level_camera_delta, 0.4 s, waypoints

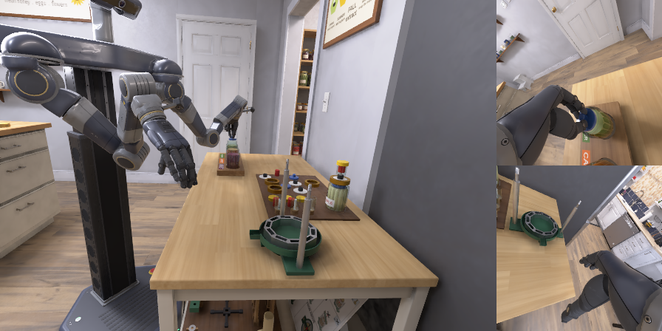R -170 197 552, 0 100 0, 82 0 -57, 96, tips 15 -12 123, 21 106 124, 4 106 125, -13 107 122, -28 104 102. L -87 241 1473, 0 100 0, 49 0 -87, 7, tips 15 -34 124, 25 -56 126, 6 -55 125, -10 -43 56, -22 -42 51. Base. Camera 406, 1 28 96, 100 -5 0

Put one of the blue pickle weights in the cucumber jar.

R500500500 L498510501500500500493t503487496i497509496m500504498r500500500l500500500 B500500500
